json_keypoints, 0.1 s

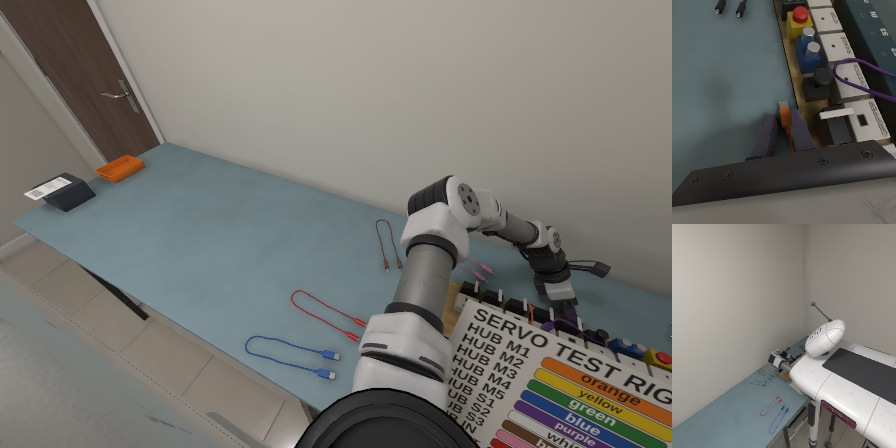R 780 -359 20, -15 -67 -73, -98 1 20, 21. Base. Camera 242 36 645, 63 31 -71, 44 -90 0
{"arm": {"points": [798.5, -278.7, 107.2, 800.0, -358.8, 15.6, 759.8, -358.4, 23.7]}, "base": [0.0, 0.0, 0.000]}

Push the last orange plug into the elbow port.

{"arm": {"points": [810.5, -275.8, 101.9, 813.9, -361.0, 15.0, 773.4, -357.4, 19.6]}, "base": [0.0, -0.1, 0.000]}
